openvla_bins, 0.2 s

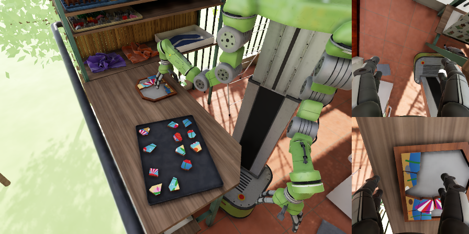R -62 -230 1366, 1 70 71, -89 33 -32, 126, tips 18 -73 147, 18 74 147, -18 74 147, -18 -74 147. L 397 371 797, 1 70 72, -73 -48 48, 126, tips 18 74 147, 18 -74 147, -18 -74 147, -18 74 147. Base. Camera 872, -1 -70 -72

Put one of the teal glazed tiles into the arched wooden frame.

127 130 127 128 127 127 245 128 137 128 128 124 128 128 124 128 128 133 128 128 128 128 128 128 128 255 128 128 128 128 128 128 128 128 128 128 128 128 128 128 128
